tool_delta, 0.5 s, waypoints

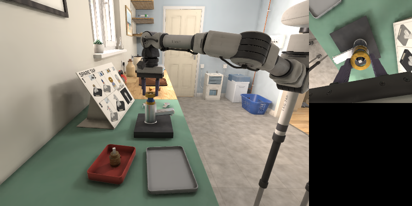R -17 210 715, -1 100 0, -98 -1 20, 47. Camera 383, 0 34 94, 100 -1 0

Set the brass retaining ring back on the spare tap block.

R500500513500500500490
